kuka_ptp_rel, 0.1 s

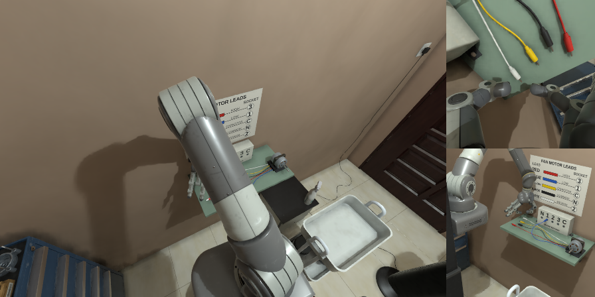R joints -21 40 -22 114 -131 -37 8, 558 48 51, 3 10 -99, -87 49 2, 31, tips 0 -28 158, 30 124 157, 0 26 160, -30 122 159. Torso joints 909. Base. Camera 14 129 857, 64 -24 -73, -35 -94 0

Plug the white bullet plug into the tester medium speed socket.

PTP_REL {A1 0.65, A2 1.07, A3 0.50, A4 -0.51, A5 0.16, A6 0.59, A7 -1.50}
GRIP(26.0)
SET_thumb({thumb_x 0.0, thumb_y 1.2, thumb_z -0.2})
